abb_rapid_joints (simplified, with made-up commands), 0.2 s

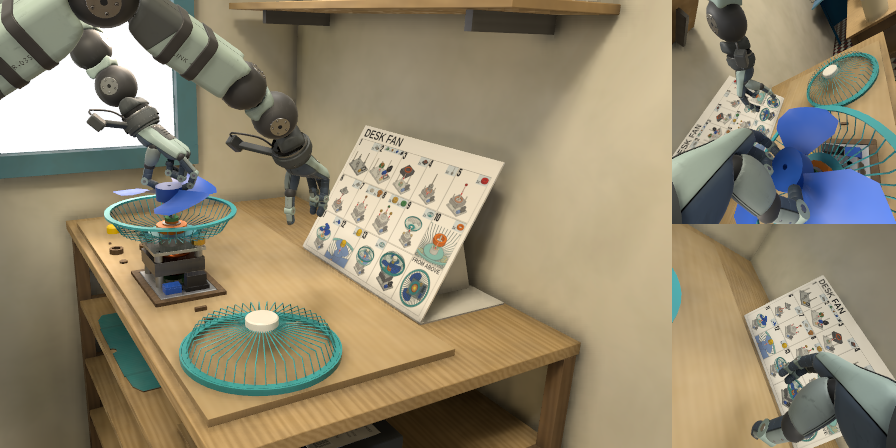R joints 134 23 11 87 1 -17 -40, 619 -241 163, 0 0 -100, 91 41 0, 59, tips 12 3 104, 20 75 105, 5 75 105, -8 34 55. L joints 150 -9 38 114 7 0 -6, 437 -75 180, -3 -2 -100, -79 62 1, 25, tips 13 -14 91, 13 -67 91, 5 -38 53, -8 -36 47. Torso joints 702. Base. Camera 118 -1154 469, 50 81 -30, 86 -52 4
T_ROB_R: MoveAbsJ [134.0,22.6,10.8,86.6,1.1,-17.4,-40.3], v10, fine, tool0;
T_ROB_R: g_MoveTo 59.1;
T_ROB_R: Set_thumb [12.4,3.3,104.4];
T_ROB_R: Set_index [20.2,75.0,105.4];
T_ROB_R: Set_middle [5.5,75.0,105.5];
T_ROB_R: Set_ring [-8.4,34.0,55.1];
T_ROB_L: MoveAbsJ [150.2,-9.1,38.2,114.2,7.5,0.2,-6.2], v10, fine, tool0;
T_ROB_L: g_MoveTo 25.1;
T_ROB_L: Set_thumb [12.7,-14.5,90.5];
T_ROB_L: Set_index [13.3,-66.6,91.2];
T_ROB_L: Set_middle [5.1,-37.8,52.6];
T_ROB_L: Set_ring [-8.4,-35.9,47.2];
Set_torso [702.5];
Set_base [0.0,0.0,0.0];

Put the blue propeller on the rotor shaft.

T_ROB_R: Set_thumb [12.3,3.6,104.4];
T_ROB_R: Set_index [20.2,74.8,105.4];
T_ROB_R: Set_middle [5.3,75.1,105.4];
T_ROB_R: Set_ring [-8.3,34.0,55.2];
T_ROB_L: MoveAbsJ [147.5,-8.7,37.2,113.8,6.3,1.0,-6.9], v60, fine, tool0;
T_ROB_L: g_MoveTo 10.6;
T_ROB_L: Set_thumb [13.2,-20.3,89.3];
T_ROB_L: Set_index [14.2,-59.3,89.7];
T_ROB_L: Set_middle [5.1,-37.8,52.5];
T_ROB_L: Set_ring [-8.3,-35.9,47.2];
Set_base [0.0,-0.1,0.0];
